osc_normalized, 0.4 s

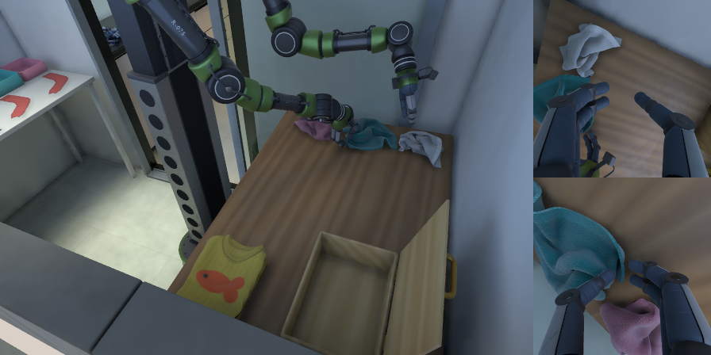R 448 243 36, 14 26 -96, -45 -84 -29, 19, tips 0 -18 145, 12 17 147, -12 17 147. L 647 224 203, 29 -4 -96, 34 -93 14, 34, tips 0 26 146, 12 -26 147, -12 -25 147. Base. Camera 712 -747 813, -39 61 -69, 87 48 -7

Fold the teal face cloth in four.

[0.004, 0.003, -0.058, 0.000, 0.000, 0.000, 0.69, 0.000, 0.000, 0.000, 0.000, -0.007, -0.001, 0.000, -0.009, -0.001, 0.000, 0.000, 0.000, 0.000, 0.000, 0.000, 0.46, 0.000, 0.000, 0.000, 0.000, 0.000, 0.000, 0.000, 0.000, 0.000, 0.000, 0.000, 0.000]
